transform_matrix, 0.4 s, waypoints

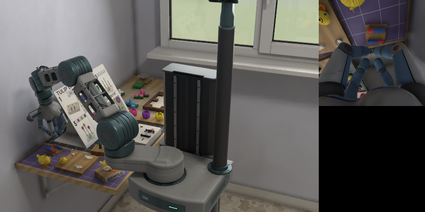R -23 -608 106, -17 -1 -99, -78 -60 14, 20, tips 0 -20 158, 19 0 157, 0 19 158, -20 0 158. Base. Camera 1116 592 967, -78 -45 -42, -49 87 -2
matrix: 0.597 -0.784 -0.171 -0.023 -0.797 -0.605 -0.007 -0.608 -0.098 0.140 -0.985 0.106; gripper: 0.020; thumb: 0.000 -0.020 0.158; index: 0.019 0.000 0.157; middle: 0.000 0.019 0.158; ring: -0.020 0.000 0.158
base: 0.000 0.000 0.000

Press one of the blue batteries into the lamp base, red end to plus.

matrix: 0.611 -0.787 -0.085 -0.027 -0.790 -0.613 0.007 -0.622 -0.057 0.063 -0.996 0.101; gripper: 0.021; thumb: 0.000 -0.019 0.157; index: 0.020 0.000 0.157; ring: -0.020 0.000 0.157
